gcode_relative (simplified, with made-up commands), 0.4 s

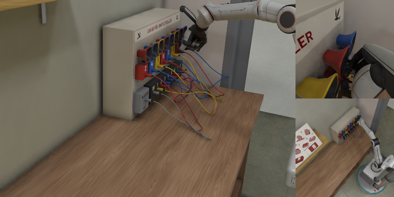R 798 -370 195, 48 12 -87, 10 -99 -8, 1, tips 22 51 154, 25 82 158, 9 64 89, -14 61 79, -31 59 72. Base. Camera 167 1379 684, 38 -84 -37, -90 -43 4

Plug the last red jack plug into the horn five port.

G91 G1 X-54.7 Y5.4 Z24.1 A0.0 B0.0 C0.0 S11.8
M100 (thumb) 0.9 -6.9 0.0
M100 (index) -1.0 9.0 -1.4
M100 (middle) 0.0 -2.3 11.3
M100 (ring) 0.3 -4.0 6.5
M100 (little) -0.5 -2.1 5.9
